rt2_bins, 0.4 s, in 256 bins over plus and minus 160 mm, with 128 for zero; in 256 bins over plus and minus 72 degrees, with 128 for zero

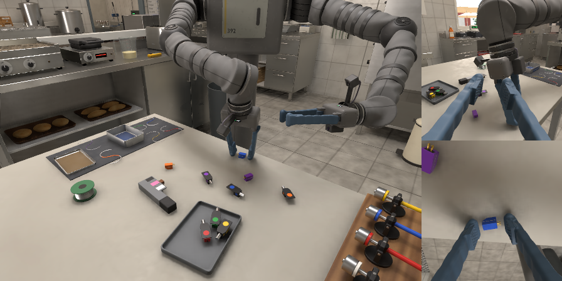R 571 26 20, -25 7 -97, -26 -97 0, 39. L 607 143 155, 26 -97 0, -95 -25 -17, 28. Camera 1241 33 415, -87 -13 -47, -15 99 -1

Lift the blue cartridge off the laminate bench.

0 128 128 129 128 128 128 217 128 128 128 128 128 128 198
